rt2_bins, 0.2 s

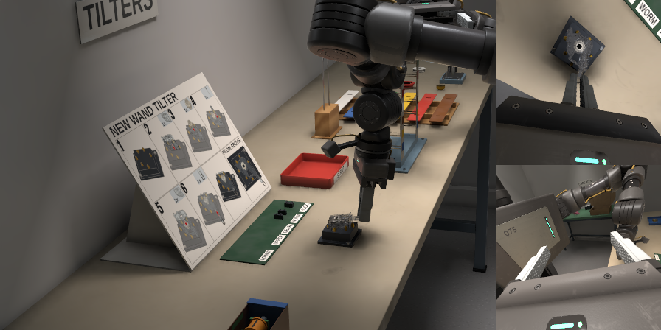R 372 -75 356, -50 86 -7, 87 50 1, 110. L 447 191 43, 12 6 -99, 46 -89 0, 8. Base. Camera -24 1592 672, 43 -84 -33, -90 -44 -6

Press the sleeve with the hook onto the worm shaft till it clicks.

0 128 128 128 128 128 128 0 128 128 128 128 128 128 255 128 128 128
